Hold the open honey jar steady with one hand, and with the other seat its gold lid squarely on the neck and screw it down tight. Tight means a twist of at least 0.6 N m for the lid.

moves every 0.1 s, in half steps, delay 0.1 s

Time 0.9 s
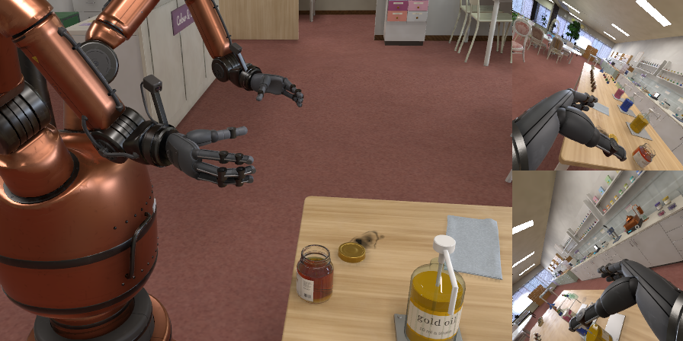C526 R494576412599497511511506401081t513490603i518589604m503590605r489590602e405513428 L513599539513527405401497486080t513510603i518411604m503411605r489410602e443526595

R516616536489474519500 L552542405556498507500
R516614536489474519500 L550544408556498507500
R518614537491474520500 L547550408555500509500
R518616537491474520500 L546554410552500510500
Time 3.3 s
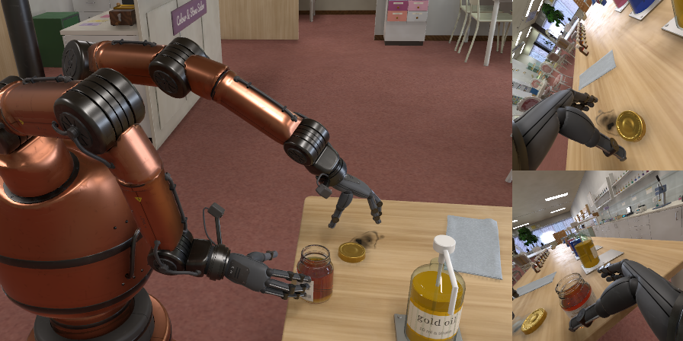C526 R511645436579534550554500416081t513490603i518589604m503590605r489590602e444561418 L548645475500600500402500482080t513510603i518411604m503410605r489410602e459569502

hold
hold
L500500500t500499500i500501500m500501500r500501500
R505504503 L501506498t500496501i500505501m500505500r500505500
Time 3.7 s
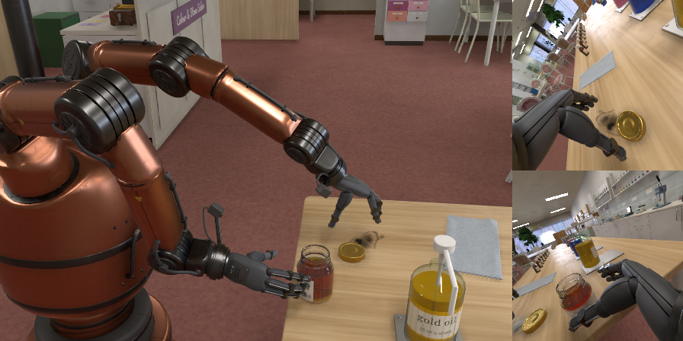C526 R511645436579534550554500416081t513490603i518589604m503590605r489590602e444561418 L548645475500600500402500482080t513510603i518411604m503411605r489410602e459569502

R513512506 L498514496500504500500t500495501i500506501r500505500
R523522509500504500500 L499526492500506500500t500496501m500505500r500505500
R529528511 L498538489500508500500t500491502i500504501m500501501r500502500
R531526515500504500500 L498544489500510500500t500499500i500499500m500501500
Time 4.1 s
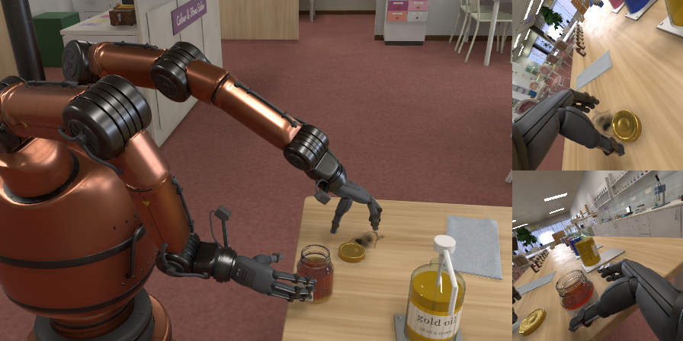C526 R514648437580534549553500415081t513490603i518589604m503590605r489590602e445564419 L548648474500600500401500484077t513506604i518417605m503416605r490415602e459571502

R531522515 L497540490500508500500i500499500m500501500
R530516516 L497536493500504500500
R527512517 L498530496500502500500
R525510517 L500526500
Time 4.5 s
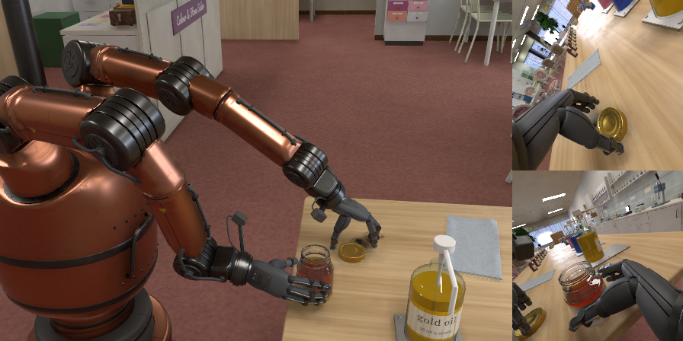C526 R521653440581534548551500414081t513490603i518589604m503590605r489590602e449570422 L548657472500600500401500490075t513504605i518417606m503417605r490416602e460579503

R523510516 L500524500
R519506511 L500516500
R511504508 L500510500
R505502503 L499508502
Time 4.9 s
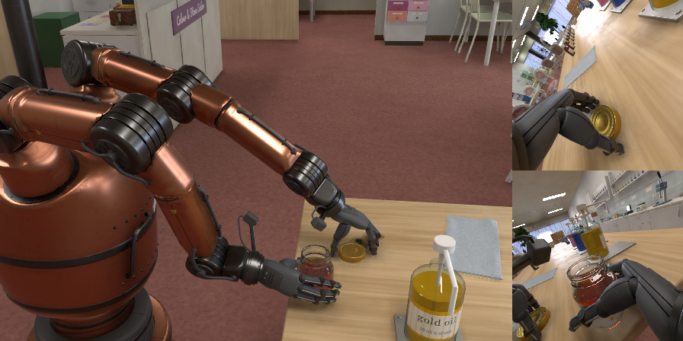C526 R526655443581534548551500414081t513489603i518589604m503590605r489590602e452573425 L548662472501600500401501490075t513505604i518417606m503417605r490416602e461584504

hold
hold
Rm500495500r500495500 L497504500t500494500i500504500m500505500r500505500
L497502500
Rm500495500r500495500 L497500500i500504500r500505500
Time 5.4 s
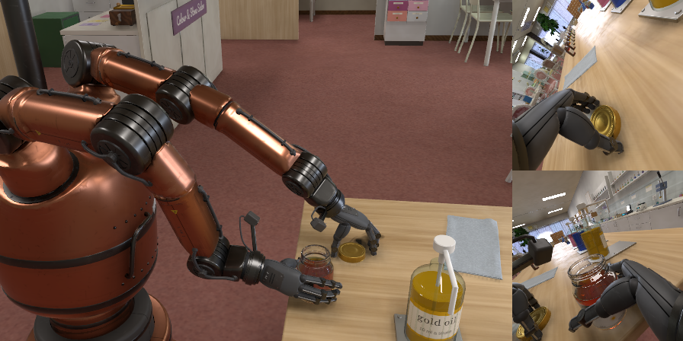C526 R526655443581534548551500414081t513489603i518590604m503587605r490587602e452573425 L548662472501600500401501490070t513501605i518419606m503418605r490419602e461584503

Rm500495500r500495500 Lt500495500i500503500m500506501r500505500
Rm500495500r500495500 Lt500495500i500504500m500506501r500505500
Rm500495500r500495500 Lt500495500m500505500r500505500
Rm500495500r500495500 L499502502t500495500i500503500m500505500r500505500
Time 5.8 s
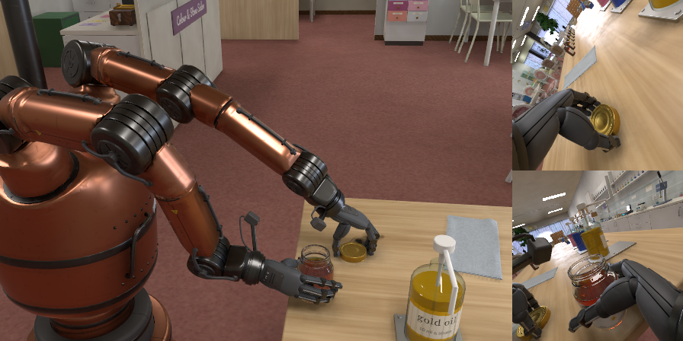C526 R526655443581534548551500414081t513489603i518590604m503581605r490581602e452573425 L548662472501600500401501490059t513495604i518424606m503423605r490425602e461583503

Rm500495500r500495500 Lt500495500i500504500m500505500r500505500
Rm500495500r500495500 Lt500499500m500505500r500505500
Rm500495500r499500500 Li500499500m500501500r500501500
Rm500495500r500501500 Lt500483499i500507500m500504500
Rt500517504i500491503m500496500r500499500 Lt502466493i500517499m500509499
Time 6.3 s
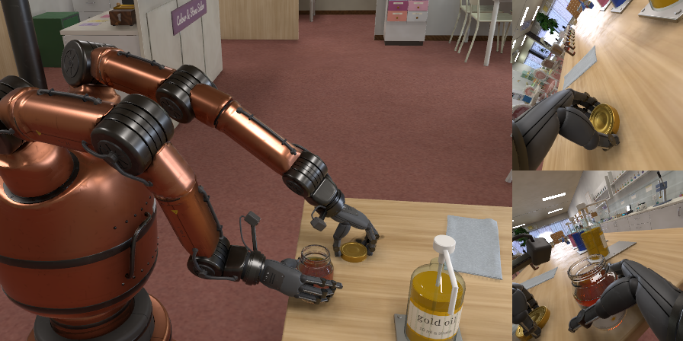C526 R526655443581534548551500414081t513489603i518590604m503575605r489577602e452573425 L548662472501600500400501490055t513494604i518426606m503426605r490431602e461583503

Rt501535503i499481504m500492499r501495500 Lt504456486i499525497m501514498
Rt502548499i499474504m500487498r500493500 Lt503459486r500507499
Rm500485497r500492500 Lt503459485i499528495m501518497
Rt501538497i500478502m500483496r500491500 Lr500508499
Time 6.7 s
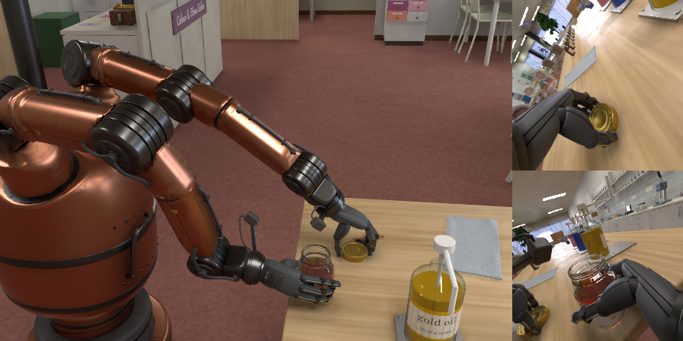C526 R526655443581534548551500414067t513499606i517583606m503575606r489577602e452573425 L548662472501600500400501490050t513489605i518426606m503425605r489430602e461583503

hold
Rm500484497
R500502500
Rt500536498i500484502m500483497r501492500
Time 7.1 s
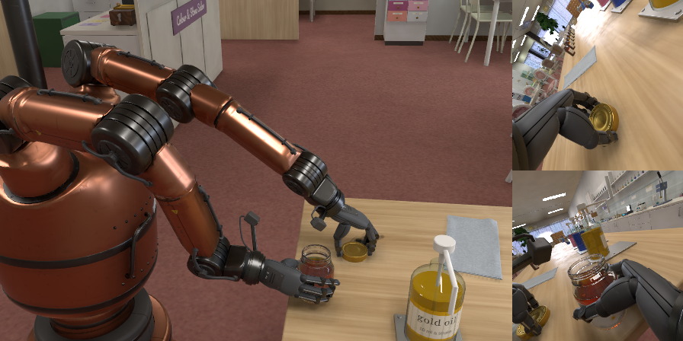C526 R526655443581534548551499414062t514501605i517579607m503574605r489576602e452573425 L548662472501600500401501490050t514489605i518427605m503426605r489432602e461583503

hold
R503502500500500503500
hold
R500502500t499537498i500480502m500485497r500494500
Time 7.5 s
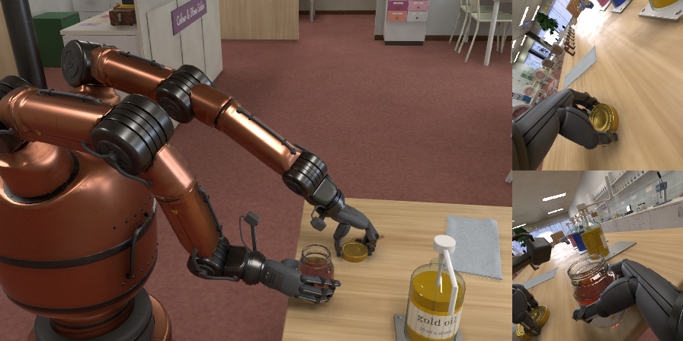C526 R526655443581534548551500414065t514500605i517582606m503574606r490576602e452573425 L548662472501600500401501490050t514489605i518427605m503426605r489432602e461583503

R500498500 L500498500
R500494500 L500490500
R499484504e503486507 L497476500
R495472507500498500500i500483502m500484497r500492500e499474504 L493458503t502457484r502506499
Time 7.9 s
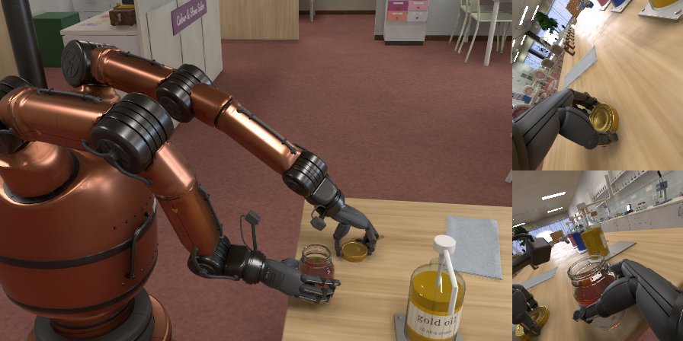C526 R526655443581534548551500414064t512500605i517580607m503574606r489576602e452573425 L548661472500600500401500490050t514490605i518427605m503426605r489432602e461582503

R488466521500492500500e496468502 L485440507500496500500
R476468537500484500500 L475424512500490500500
R465476556500476500500 L462412515500486500500
R456486574498470499500 L452404520500482500500
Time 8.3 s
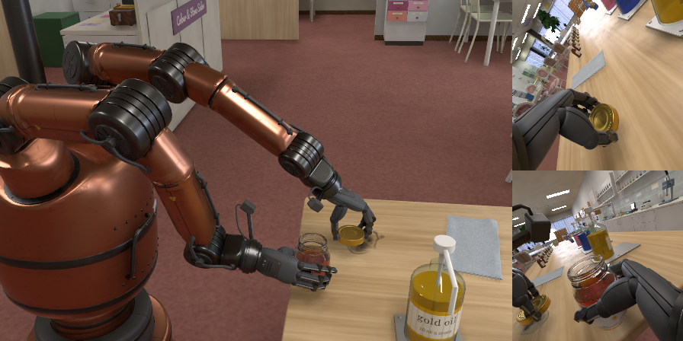C526 R524650448578535553556501417065t511500605i517582606m503574606r489577602e451567426 L545650473500600500401500487050t514490605i518427605m503426605r490432602e457569500

R450492585500466500500 L442408523500478500500
R448496588500464500500 L434418527502472501500
R447496590501464498500 L425432533502462501500
R449498586500466500500t503537498e512500521 L416448536502452501500
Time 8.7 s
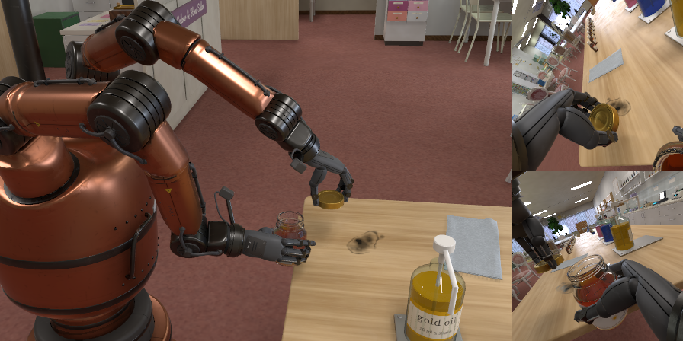C526 R513648466562535570575500433065t511500605i517582606m503574606r489577602e452564427 L533630478500600500404500470050t514490605i518427605m503426605r490432602e445548496

R451498583500466500500e513500524 L406462539503442500500
R454498580500466500500e511502520 L402474542501436498500
R458498573500470500500e511504522 L406484539501430498500
R464496565500474500500 L414488535502426501500
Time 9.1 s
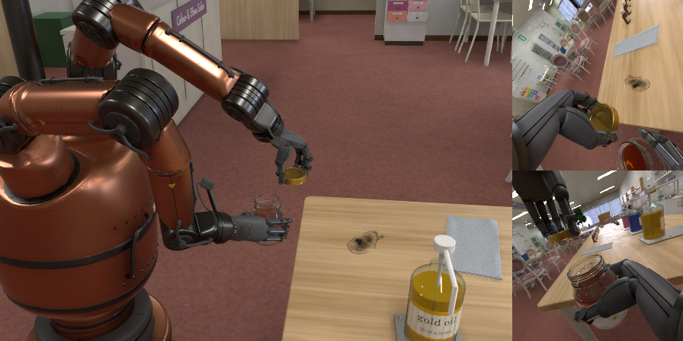C526 R502648485543534584589500454065t511500605i517582606m503574606r489577602e454565431 L513622487500600499424500435050t514490605i518427605m503426605r490432602e428540490

R471498548500480500500 L432494528502422501500
R481498533500486500500t504536498i499481502 L448500522503416500500
R489498519500492500500 L462506515503412500500
L476510510502412501500
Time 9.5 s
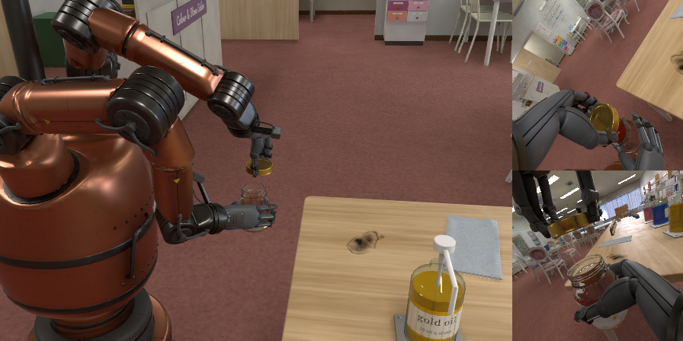C526 R496648497530534589595500469065t511500605i517582606m503574606r489576602e456565435 L498620493501600499472500404050t514490605i518427605m503426605r490432602e422542487

L487512505502416501500
L493512503500426500500
L499510502500442500500
L500506500500462500500
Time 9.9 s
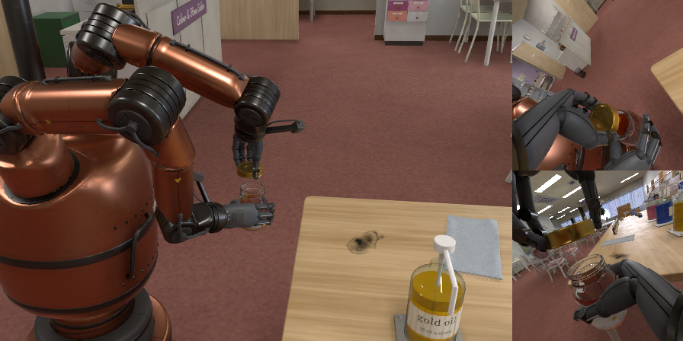C526 R495648498528534590595500470064t512501605i516580606m503573606r489576602e456566435 L494623495501600500533500406050t514490605i518427605m503426605r490432602e432550487

L499504502499478502500
hold
hold
L498498499
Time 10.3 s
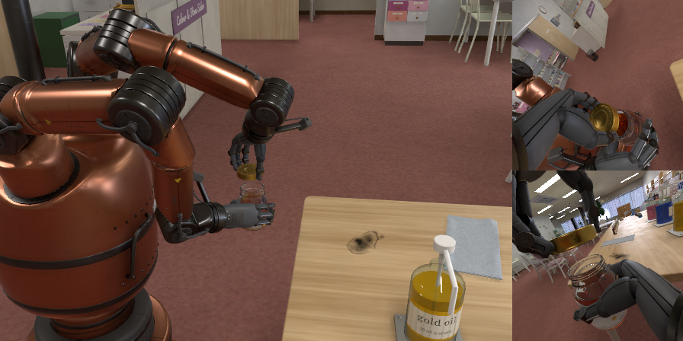C526 R495648498528534590595500470064t512501605i516580606m503573606r489576602e456565435 L494624495500600500551500414050t514490605i518427605m503426605r490432602e437552489

Rt502536498i500484502r501493501
hold
Rr501491500
hold
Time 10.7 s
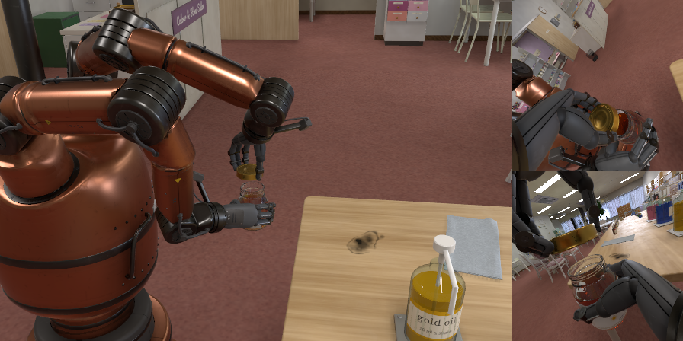C526 R495648498528534590595500470064t512501605i516581606m503573606r489576603e456565435 L494624495500600500551500414050t514490605i518427605m503426605r490432602e437552489

hold
hold
hold
R497496500
hold
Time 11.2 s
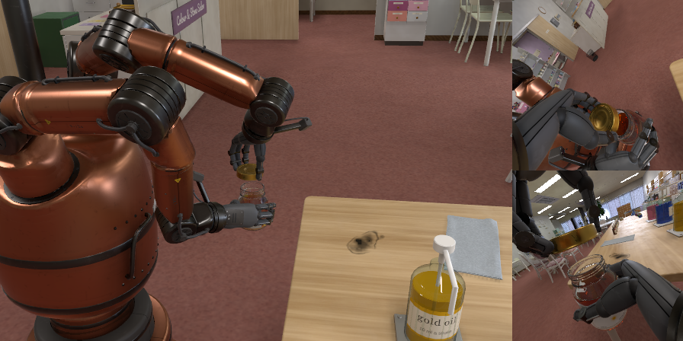C526 R495648498528534590595500470064t512500605i516582606m503573606r489576603e456565435 L494624495500600500551500414050t514490605i518427605m503426605r490432602e437552489

hold
hold
L500504503
Rt501536498i501483502r501491500 L502510504
L503516502
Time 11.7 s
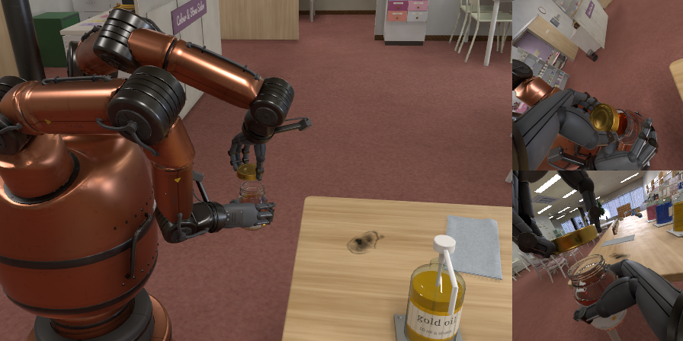C526 R495648498528534590595500470064t512500605i516582606m503573606r489576603e456565435 L494624495500600500551500414050t514490605i518427605m503426605r490432602e437552489

L503520502498500499500
L502522504
L500520503
L499518502
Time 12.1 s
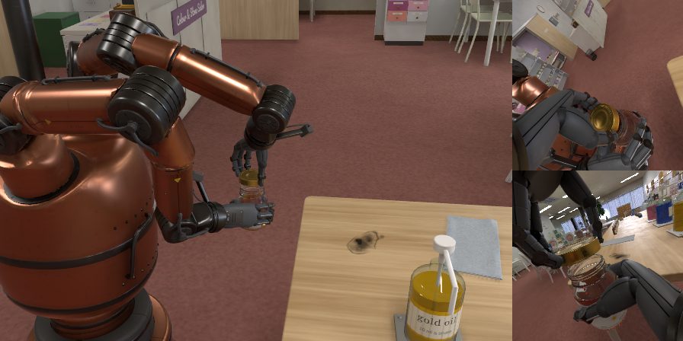C526 R495648498528534590595500470064t512500605i517580607m503573606r489576603e456565435 L495628495500600499551499414050t514490605i518427605m503426605r490432602e438554489

L500514500
L500514500
L498514499
L497512500
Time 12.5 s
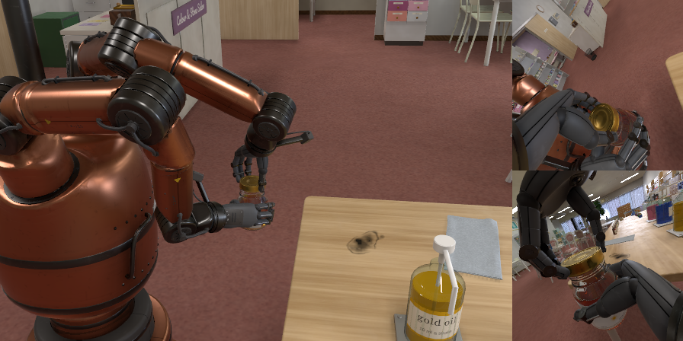C526 R495648498528534590595500470064t512501605i517580607m503574606r489576603e456565435 L496632495500600499551499414050t513490605i518427605m503426605r490432602e439556489

L499510502
L499508502
hold
hold
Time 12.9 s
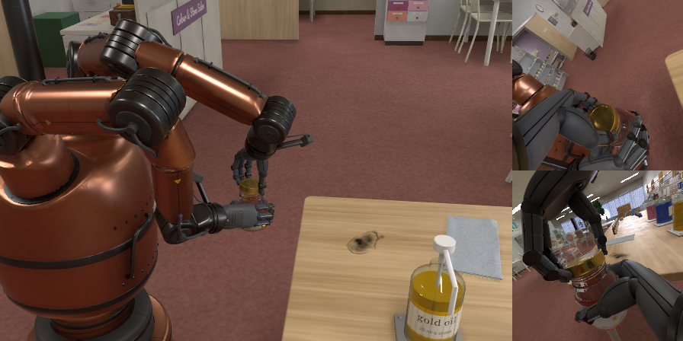C526 R495648498528533590595500470064t510501605i517580607m503574606r489576603e456566435 L495633495500600499551499414050t513490605i518427605m503427605r490432601e439557489

Rt505535499i501486502m501484498 L497502500
L496500499
L494502498
L494504498
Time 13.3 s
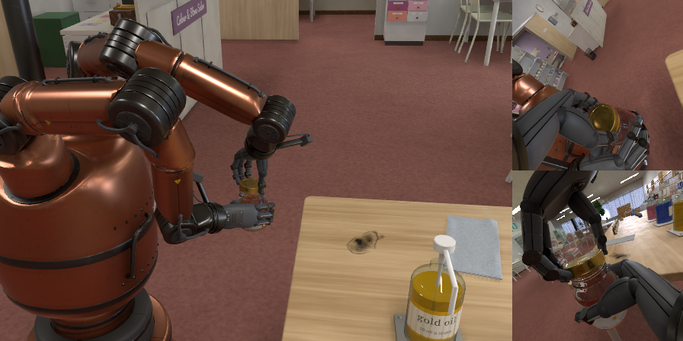C526 R495648498528533590595500470065t510500605i517581606m503574606r489577603e456566435 L495633495500600499551499414050t513490605i518427605m503427605r490433601e439557489

L496506499
L497504500
L497504500
L497504500
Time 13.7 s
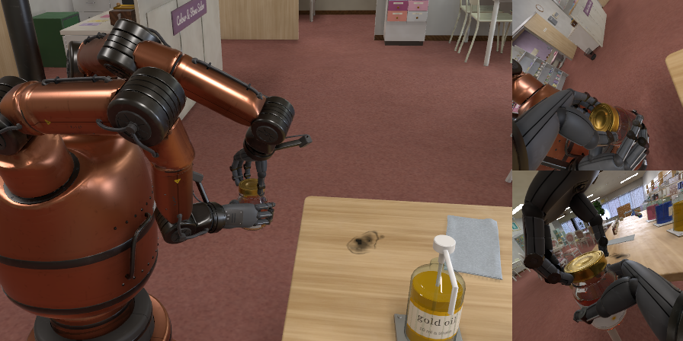C526 R495648498528533590595500470065t512500605i517582606m503573606r489576603e456566435 L495634495500600499551499414050t513490605i518427605m503427605r490432602e439557488

hold
Rt504536498i500485502m500485497r500491500
hold
hold
L497502500500514500500
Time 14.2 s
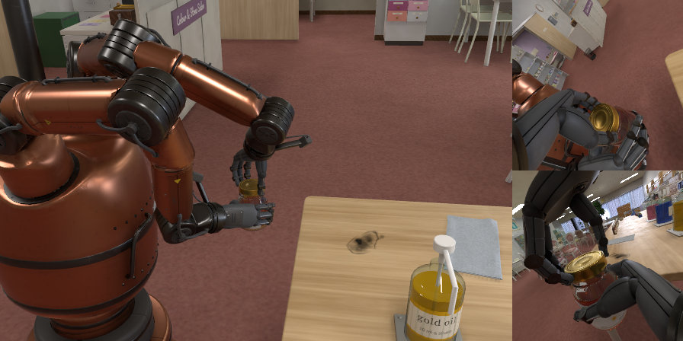C526 R495648498528533590595500470064t512501605i517581606m503573606r488576603e456566435 L495634495501600499551499414050t513490605i518427605m503427605r490432602e439557488

L497502500499530502500
L497500500499552502500
L497500500498572499500
L494500501498586499500e429468479
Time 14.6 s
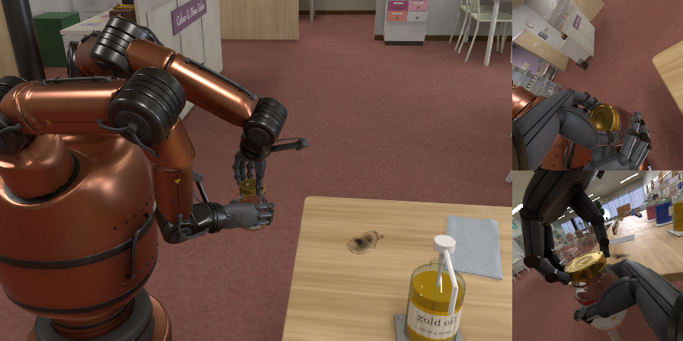C526 R495648498529533590595500470064t512501605i516581606m502573606r488576603e456566435 L495634495500600498531498405050t514490605i518427605m503427605r490433602e434555487

L493502500500592500500
L494502501500594500500
L495502504498594499500
L495502504498594499500
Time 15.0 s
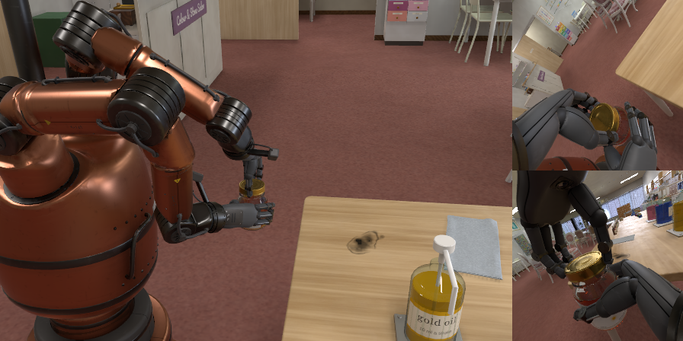C526 R495648498529534590595500470064t513501605i516581606m502573606r488576603e456566435 L495634495500600497466497406050t514490605i518428605m503427605r490433602e421546484

L495502504500594500500
L495502504500594500500
L495502504500594500500
Rt502534498 L494502505500592500500
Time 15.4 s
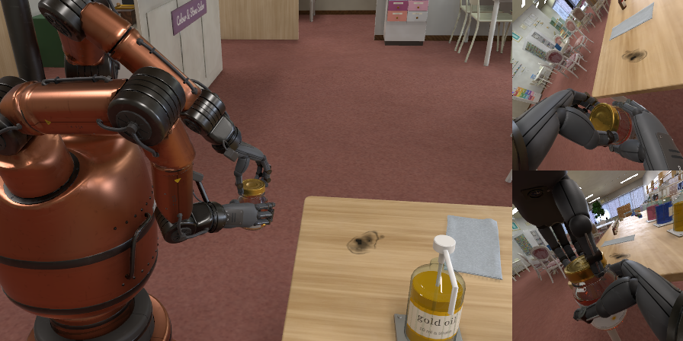C526 R495648498529534590595500470064t513501605i517581606m502573606r488576603e456566436 L494634495498600496413497450050t514490605i518427605m503427605r490433602e417534490

L494504505497594500500t500457484m501515498r501505500
L495504504497594500500
L497504505497594500500e581468583
L497504505497594500500
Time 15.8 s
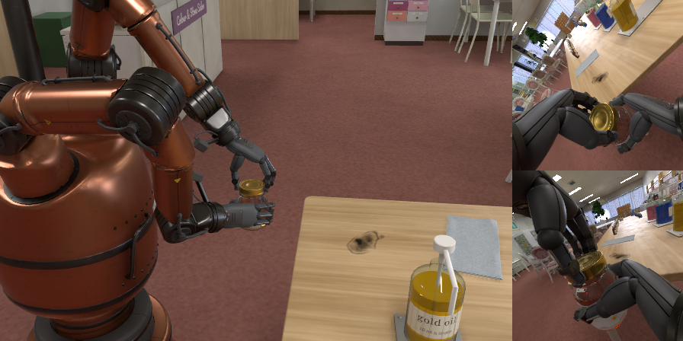C526 R495648498529534590595500470064t512501605i517581606m502573606r488576603e456566436 L494634495497600497401498516050t514490605i518427605m503427605r490432602e428524504

L495504504497592500500
L496504502499590502500
L498502503499586502500e565510585
L500502503497588500500e548522546
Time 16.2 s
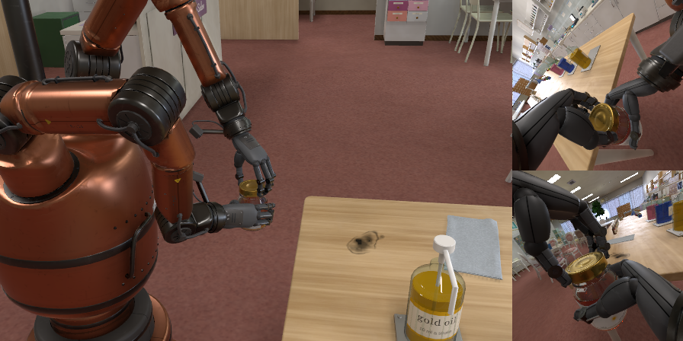C526 R495648498529534590595500470064t512501605i516581606m502573606r488576603e456566435 L494634496496600498434499575050t513490605i518427605m503426605r490432602e445521525

Rt501534498 L500502503497592500500
L500504503497594500500
L501504506500592500500
L501504506500588500500
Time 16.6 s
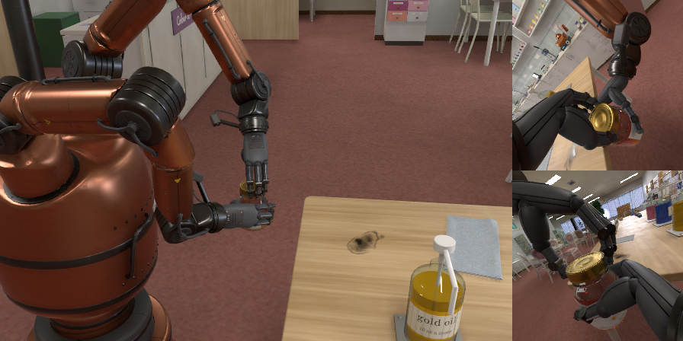C526 R495648497529534590595500470063t512501605i516581606m502573606r488576603e456566435 L494634496497600499494501600050t513490605i518428605m504427605r490432602e454527530

L500502503500580500500
L500502503500572500500
L502504501498562499500
L502504501498554499500
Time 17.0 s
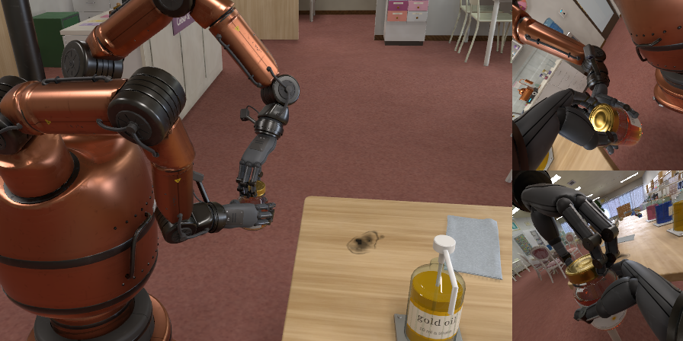C526 R495648498528533590595500470063t512501605i516581606m502573606r488576603e456566435 L494634496497600501552501585050t513490605i518428605m504426605r490432602e460535527

L500502500500552500500
L500502500500554500500
L499502502500554500500i499527496m502515497r501500500
R500496500t500534498 L499504502500552500500t494457484r501497500
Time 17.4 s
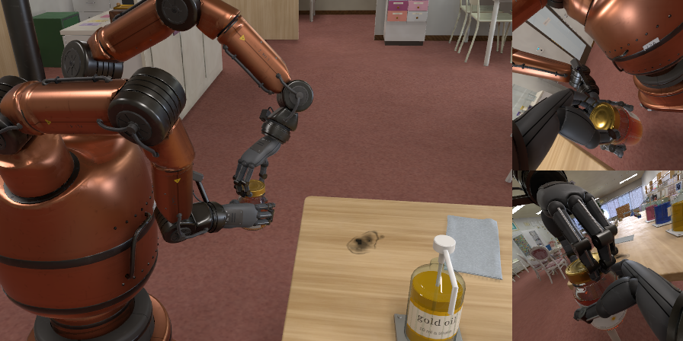C526 R495648498529534589595500469063t512501605i516581606m502573606r488576603e456566435 L495634496498600500580502560050t519490605i517427605m502428605r490435602e462541523

L499504502500550500500e499528470
R498496499499496502500 L499502502498540499500t489458484r501503500
L499502502500530497500t487458484r501507499e494516474
L498502503501520498500
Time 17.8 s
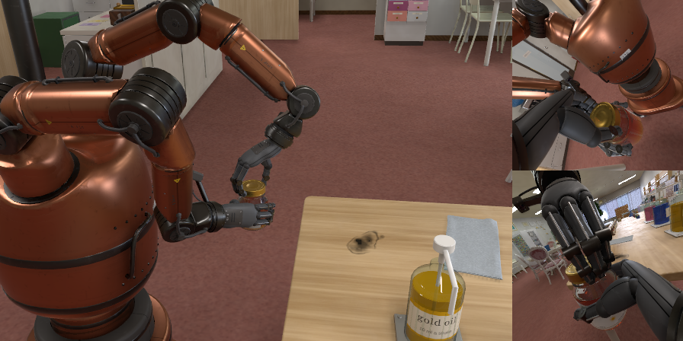C526 R495648498531534589595500468063t512501605i516581606m502573606r488576603e456566436 L495634496498600500595502532048t524489604i514426605m501428605r490432602e462546519

Lt484458483i504528495r501503500
Rt498534498i502486502 L499502502
hold
Lt490461487i502524497m503513498
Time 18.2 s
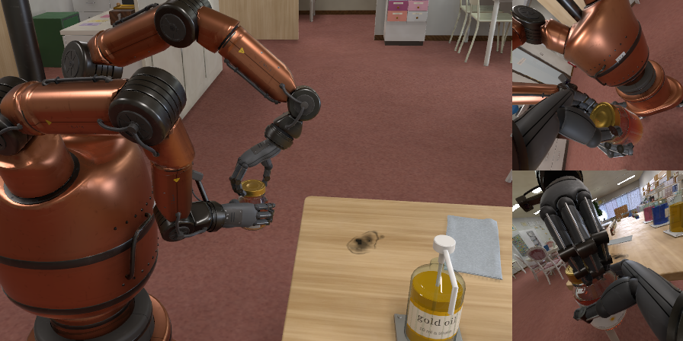C526 R495648498531534589594500467063t513501605i516581606m502574606r488576603e456566436 L495634496498600500596502527049t524489604i514427605m501428605r491433602e462547517

Lt493484498i501510500m502505500r500502500
Lt500501500i500499500m500499500r500499500
Lt499503500i500497500m500497500r500497500
Lt498504500i500496500m500495500r500494500
